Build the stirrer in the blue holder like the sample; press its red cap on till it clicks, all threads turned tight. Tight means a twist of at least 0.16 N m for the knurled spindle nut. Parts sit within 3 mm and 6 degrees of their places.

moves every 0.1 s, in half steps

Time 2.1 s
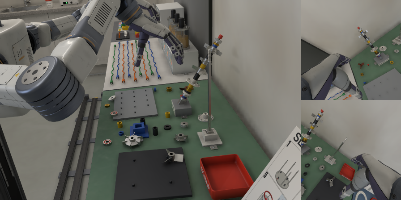C525 R502566452500600500600500507096t515488623i521606624m504606625r487607622l472604602e450551379 L490565571500600500400500493096t515512623i521394624m504394625r487393622l472396602e414562616

hold
R500494500 L500494500
R500482500e500482500 L500482500e500482500
R500466500e500466500 L500468500e500466500
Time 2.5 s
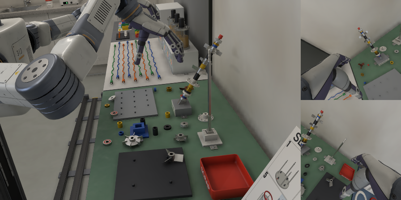C525 R502563452500600500600500507096t515488623i521606624m504606625r487607622l472604602e450550379 L490563571500600500400500493096t515512623i521394624m504394625r487393622l472396602e414561616

R500462500e500460500 L500462500e497460501
R498474499e500472500 L498472499e497470501
R500490500
hold
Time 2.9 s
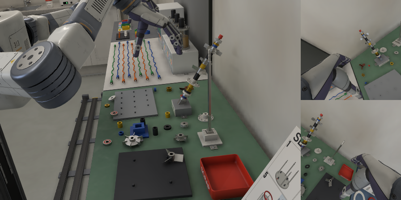C525 R501559452500600500600500507096t515488623i521606624m504606625r487607622l472604602e450544379 L490558571500600500400500493096t515512623i521394624m504394625r487393622l472396602e414555616

L502502501
hold
hold
hold
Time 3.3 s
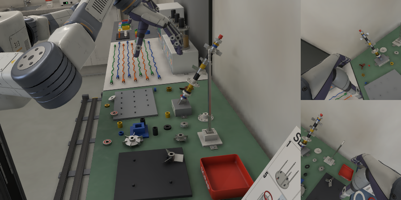C525 R502559452500600500600500507096t515488623i521606624m504606625r487607622l472604602e450544379 L490559571500600500400500493096t515512623i521394624m504394625r487393622l472396602e414555616

Li499500500m500504500
Li498500500m500524497r500516501l500505502
Li496500500m501551480r500543492l502529507
Li495500500m502555456r502562465l506558491
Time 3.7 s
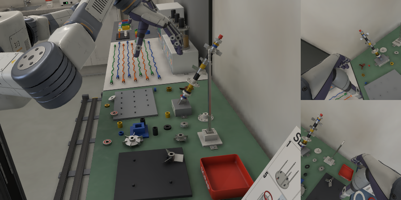C525 R502559452500600500600500507096t515488623i521606624m504606625r487607622l472604602e450544379 L490559571500600500400500493083t515512623i518395624m505433615r487424619l473414608e414555616

Lm502535456r503548448l507559463
Lm501512473l505533455
Lm500503492l501507468
Lm500501495l500499489
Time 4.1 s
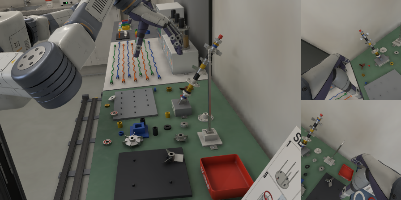C525 R502559452500600500600500507096t515488623i521606624m504606625r487607622l472604602e450544379 L490559571500600500400500493071t515512623i515396624m506456578r490460570l479461564e414555616

Lr500500495l500500495
Ri499500500m500496500
Ri497500500m500476497r500484501l500495502
Ri496500500m501449480r500456492l502471507
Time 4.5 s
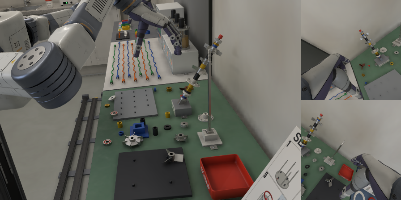C525 R502559452500600500600500507095t515488623i519606624m504591624r487597623l472601604e450544379 L490559571500600500400500493071t515512623i515396624m506456574r490460566l479461560e414555616

Ri495500500m502445456r502438465l506442491
Rm502465456r503452448l507441463
Rm501488473r502478457l505467455
Rm501497492l501493466
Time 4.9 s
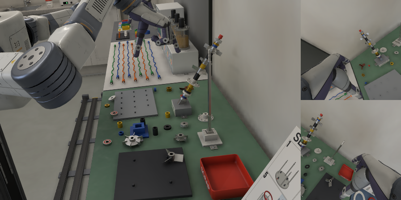C525 R502559452500600500600500507072t515488623i515605624m506544579r490540572l479538568e450544379 L490559571500600500400500493071t515512623i515396624m506456574r490460566l479461560e414555616

Rm500499495r500500495l500500489
Rr500500498l501500498
Rr500500498l500500498
Rl500501497
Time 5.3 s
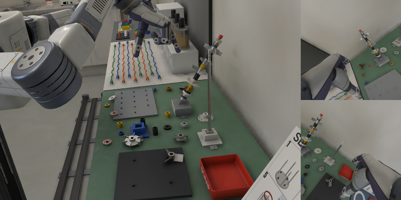C525 R502559452500600500600500507072t515488623i515605624m506544574r490540568l479539561e450544379 L490559571500600500400500493071t515512623i515396624m506456574r490460566l479461560e414555616

Rr500500498l500500498
hold
Rr500501499
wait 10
R499500502502500501500
R496502505505500504500
R493506510511500506500
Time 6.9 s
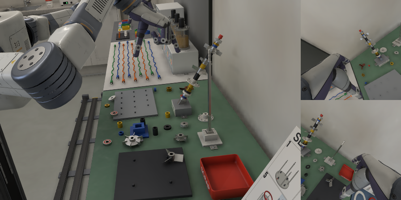C525 R501559453499600502600501507072t515488623i515605624m506544574r490540566l479539560e450544379 L490559571500600500400500493071t515512623i515396624m506456574r490460566l479461560e414555616

R488510517516500509500e497506495
R484512524521502513500e494502492
R480512529526502517500e494504492
R476510534533504521500e494510492
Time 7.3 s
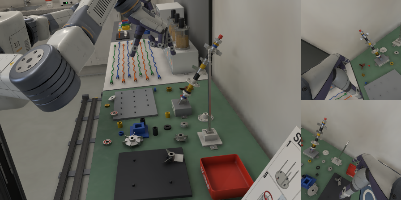C525 R498561458491598515599508507072t515488623i515605624m506544574r490540566l479539560e449545377 L490559571500600500400500493071t515512623i515396624m506456574r490460566l478461560e414555616

R473508539538506525500e493510489
R464504545545508531500e492516487
R459498548549508537500e490514486
R457490549553512544500e490516486
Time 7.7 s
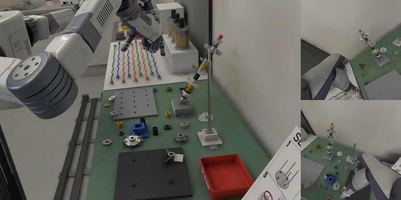C525 R491561467473586543596526507072t515488623i515605624m506544574r490540566l479539560e448548375 L490559571500600500400500493071t515512623i515396624m506456574r490460566l478461560e414555616

R457480549556516549500e490520486
R457466549559518557500e487520483
R458458545561520564500e485518482
R462444538561524570500e484518484
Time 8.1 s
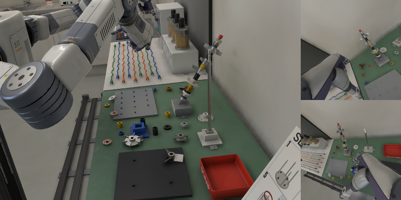C525 R481554478455548575582557513072t515488623i515605624m506544574r490540566l479539560e445551372 L490559571500600500400500493071t515512623i515396624m506456574r490460566l479461560e414555616

R471436533561526578500e485520482
R480426523562526589500e481520479
R494422513559526597500e483522482
R510420501557526603500e484522484
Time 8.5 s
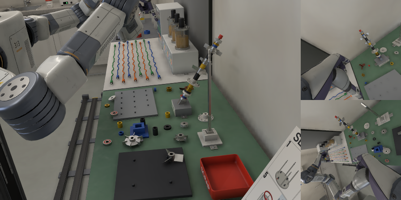C525 R477537484461486591542585531072t515488623i515605624m506544574r490540566l479539560e442555369 L490559571500600500400500493071t515512623i515396624m506456574r490460566l479461560e414555616

R524426491555526608500e482520484
R540434481555524616500e480516483
R553446471553522622500e482516486
R567462463552518626500e482516486
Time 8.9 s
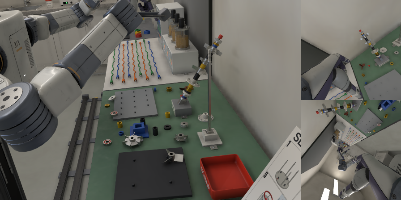C525 R486522481508440579483578561072t515488623i515605624m506544574r490540566l479539560e438558365 L490558571500600500400500493071t515512623i515396624m506456574r490460566l478461560e414555616

R578482454552516630500e478518483
R585504452552514632500e478516483
R586524448552512632500e480516485
R580542446552510632500e481514488
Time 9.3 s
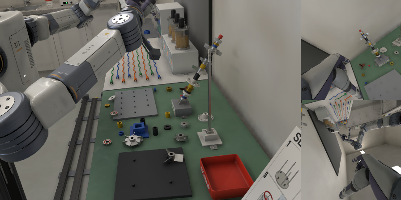C525 R505522470568451554445515582072t515488623i515605624m506544574r490540566l479539560e434561362 L490559571500600500400500493071t515512623i515396624m506456574r490460566l479461560e414555616

R574560446553508630500e478516484
R563574449555508629500e479516487
R551584453554508625500
R537590457553508622500
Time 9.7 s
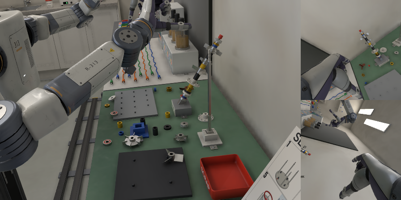C525 R518538459591508542470443576072t515488623i515605624m506544574r490540566l479539560e430563360 L490558571500600500400500493071t515512623i515396624m506456574r490460566l479461560e414555616

R524590464552508618500
R512586470552508611500
R500580475550508605500
R490576478549508602500
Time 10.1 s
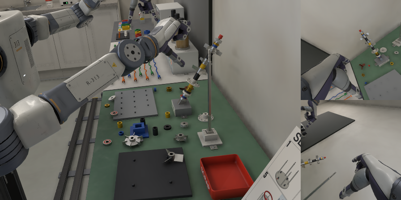C525 R520557453566556550531419550072t515488623i515605624m506544574r490540566l479539560e427564358 L490559571500600500400500493071t515512623i515396624m506456574r490460566l479461560e414555616

R482566484547510595500e485512493
R478554489543510587500e487514494
R475548492539508580500e487512494
R475536494535506572500
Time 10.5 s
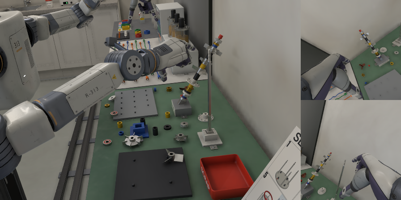C525 R515570451530568567578442523072t515488623i515605624m506544574r490540566l479539560e424566356 L490559571500600500400500493071t515512623i515396624m506456574r490460566l479461560e414555616

R472530497533506567500
R473524500529506560500
R475520500525506552500
R477514501521504545500
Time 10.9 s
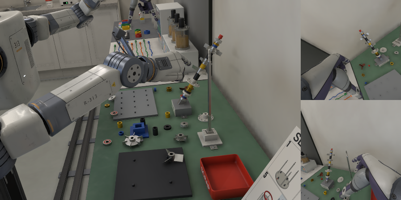C525 R509575452506560580597476511072t515488623i515605624m506544574r490540566l479539560e422566355 L490558571500600500400500493071t515512623i515396624m506456574r490460566l478461560e414555616

R479510500517504539500
R483508501514502530500
R489506501510502522500
R494504500506500514500
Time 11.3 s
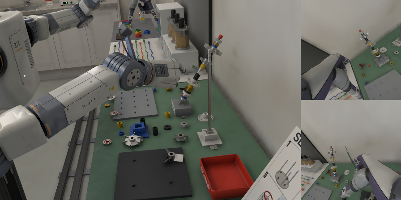C525 R505576452495551586600497507072t515488623i515605624m506544574r490540566l479539560e421566354 L490558571500600500400500493071t515512623i515396624m506456574r490460566l478461560e414555616

hold
hold
hold
R510500503496498499500t500503501i500494501 L506508489496498499500t500497501i500503501
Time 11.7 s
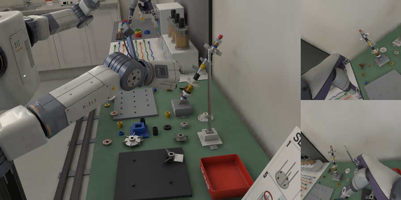C525 R504576452493550586600500507072t515488623i515605624m506544574r490540566l479539560e421566354 L490559571500600500400500493071t515512623i515396624m506456574r490460566l479461560e414555616

R523500505492494498500t500512501i500483498 L514518477492496498500t500488501i500512501
R541500511487488496500i500483497 L522530463489494496500t500489501i500512501
R555502513483484493500t500512500i500485489 L530540453485492495500t500488500i500511497
R568502518478480491500t500509496i501487485 L537552438479490493500t500491496i500510489
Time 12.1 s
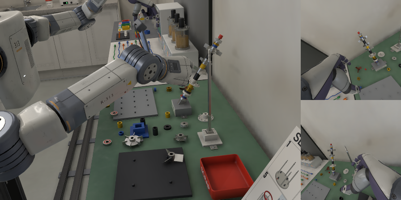C525 R512577454488558580599498516047t515502624i515583617m506544574r490540566l479539560e429568359 L495565563503600491401502488049t515499624i515412624m506456574r490460566l479461560e416558615

R577502521474478489500t500511490i501489488 L540560427475488492500t500489489i501512482
R581500522471476491500t500512483i501490493 L544564422476486490500t501488483i501510485
R585502523470476490500t500510485i501491498 L545566420474486490500t501490486i501509492
R585502523470474490500t501510491i501495499 L545568418474486490500t501488492i501510499
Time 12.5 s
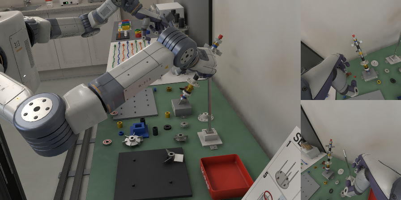C525 R528578457480574565594496534026t516516608i517570608m506544574r490540566l479539560e445567374 L504577547511596475402505478028t517484608i517426608m506456574r490460566l479461560e422567610

R584502525470474488500t501510497i500495500 L545566420473486491500t500490497i501510500
R582502524470476488500t501508500i500499500 L545566418473486491500t501489499i501505500
R581504524472478489500t500503499i501495498m500500499r500500498l500500499 L545568418472486489500t500498499i500502499l500500499
R569506522476480490500t500499500i500498500m501500500r500500499 L545566418472486489500t500496498i501507497m500500498r500499498l500500498e525554455
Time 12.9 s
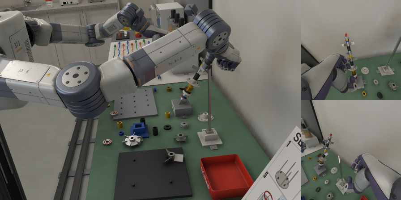C525 R544579462475586546587498550015t517525606i518566607m506544574r490540566l479539559e460560396 L513591530519589459405506468014t517474606i517433607m506456574r490460566l478461560e428578602

R553508525480484491500t500502500m500500501 L545566418474484490500t500501500i500502500m501500500r500499500l501500500
R530514531485490493500m500500501r500500501 L545566418474484490500t500498501m500500501r500500501
R512522535492496498500t501504500l500500501 L543568417474486489500t501496499i501503499m500500501r499500500l501500500
R498522533t501505498i501493498m500500498r500500499l501500500 L544570415473486491500t501489496i502510495m500500497r500500497l500500497
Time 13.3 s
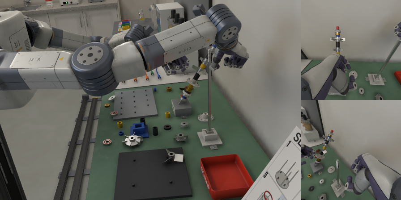C525 R549582468475590536583500556013t517527606i517566608m506543575r490540566l478539559e465555412 L522603513529579446409505458009t517471606i518437606m506457574r490460566l479461559e433589591

R491518527t501502500i500499500m500500499r500500501 L544568415473486491500t500499500i499499501m499500500r499500500l499500500
R491510514t501504499i501496499m500500499r500500499 L546568416474484490500t500503502m500500501r500500501l500500501e511562421
Rt500499501i499503501m500500501r500500501 L545566418474484490500e507556418
L545566420474486490500
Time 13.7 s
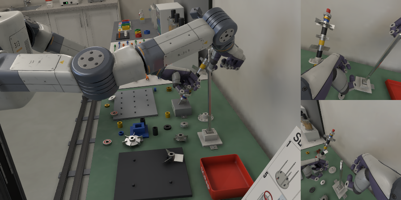C525 R548583470475590536583500556009t518530606i518564607m506543574r490540566l479539559e465557412 L532616496540566436414502448010t518471607i517435608m506457574r490460566l479461560e435601575

L544562424476488490500t500501500i500499500
Ri500501500 L540550435485492493500
L534538446
L527524461
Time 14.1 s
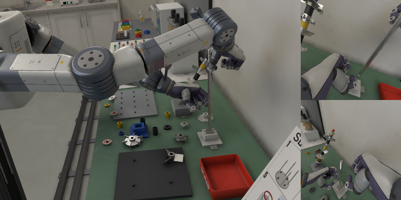C525 R548584470475590536583500556011t517528606i518565608m506543574r490540566l479539559e465557412 L539626483545559433417500445011t518472606i517434608m506457574r490460566l479461560e436608559

L519518473500498500500
L511508487
hold
hold
hold
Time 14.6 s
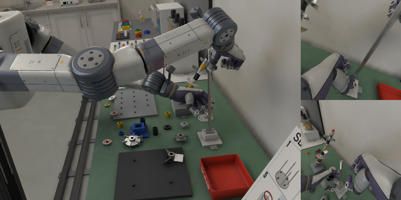C525 R548583470475590537583500556011t517528606i518565608m506543574r490540566l479539559e465557412 L541627480545559433417500444011t518472606i517434608m506457574r490460566l479461560e438608554

hold
R493502508t500502500i500499500 L506504489t500497500i500501500e506494494
R486502518t500503499i500498499m500500499r500500499 L511508480t500497499i500503499m500500499l500500499
R480504523t500503500i500497500m500500501e497502482 L512508475t500497500i500503500m499500500l501500500
R478504522t500502499i500497499m500500499e495506482 L509506478t500498499i500503499m500500499l500500499
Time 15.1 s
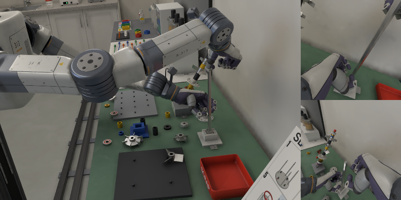C525 R546584473475590536583500556008t517531606i518564607m506543574r490540566l479539559e465558410 L543628477545559433417500444007t518469606i518437608m506457574r490460566l479461559e439607551

R481504521t500501501i500498501m500500501e498504487 L505504485t500499500i500501500m500500501l500500501
R483504520t500501499i500498499m500500499 L502502494t500499499i500503499m501500500l500500499
R490502511t500499501i500500501m500500501l500500501 Lt500496498i501506497m500500497r500500497l500500498
Rt500500501 Lt500494498i501508497l501500497
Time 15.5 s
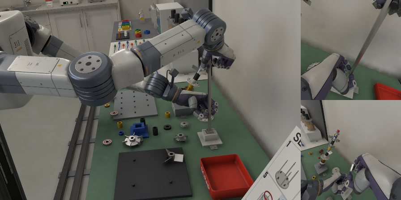C525 R542585477475590536583500556006t517532606i518562607m506543574r490540566l479539559e464559407 L544629475545559433417500444004t518467605i518440607m507457573r490460565l479461559e440607549

R500500500t500500501 Lt500501501i500498501m500500501r500500501l500500501
Rt500505500i500495500 Li499497502m500500503
Lt500499500i500500501m500500502r500500502
Ri501495500 Lt501495498i501506498m500500498r500500497l501499498
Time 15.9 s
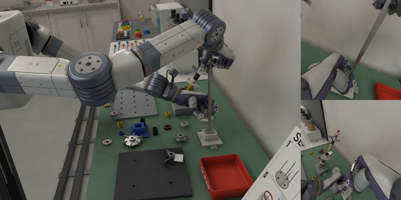C525 R542585477475590537583500556001t517535607i518559608m506543574r490540566l479539560e464559407 L544629475545559433417500444004t518467606i518440607m507457574r490460566l478461559e440607549

Ri501495500 Lt501492497i502508497m500500497r500500497
Rt500499499i500498499m500500499l500500499 Li501506497m500500497r500500497
Rt501502497i501495496m500500497r500500498l500500498 Lt501492497i501506497m500500497r500500497l501500498
Rt501506496i501493495r500500497l501500497 Lm500500497l500500498
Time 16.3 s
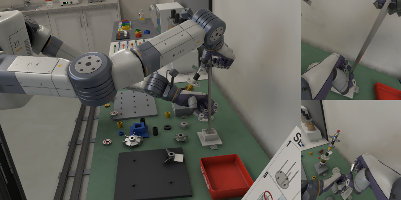C525 R542585477475590537583500556000t517535606i518557608m506543573r490540565l479539559e464559407 L543629475545559433417500444001t518465606i519443607m507457570r490460562l479460557e440607549

Rt501507496m500500497r500500497 Li501507497m500500497r500500497l500500498
Rt501508496i502492496m500500497r500500497l501501497 Lm500500497r500500497l500500498
Rm500500497r500500497 Lm500500497l500499498
Rm500500497l500500498 Lt501492496m500500497r500499497l500499498
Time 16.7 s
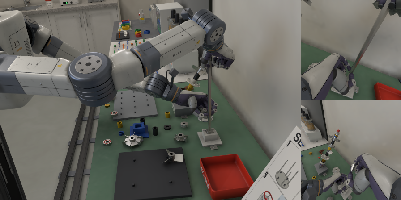C525 R542585477475590537583500556000t518535606i520556607m507543569r490540561l479540555e464559407 L543629475545559433417500444001t518465606i519443607m507457566r490460559l479460554e440607549

Rm500500497r500500497l500500498
Ri500492496m500500497l500500498 Lm500499498l500499498
hold
R500494500t501508496m500500497r500501498l500501498 L502496501m500499499r500499499
